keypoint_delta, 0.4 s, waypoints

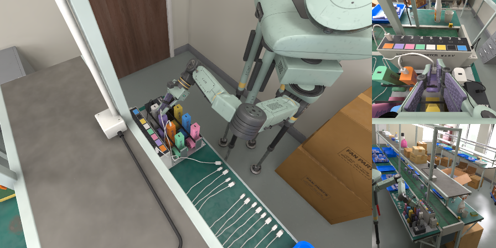R -107 718 585, -63 64 -44, -59 -2 80, 11. Base. Camera 928, 0 82 57, 100 0 0

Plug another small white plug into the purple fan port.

R500504500496502510509502492 B501500500
